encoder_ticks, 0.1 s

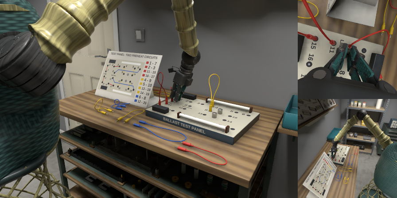R joints 132 9 9 100 17 -33 75, 768 -125 70, 1 37 -93, 100 1 1, 11. Torso joints 638. Base. Camera -119 -817 441, 67 67 -33, 70 -71 -2
3546,2145,2153,3184,2238,1669,2899,11,638,0,0,2048

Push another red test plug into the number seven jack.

3532,2140,2152,3181,2238,1676,2899,0,637,0,0,2048
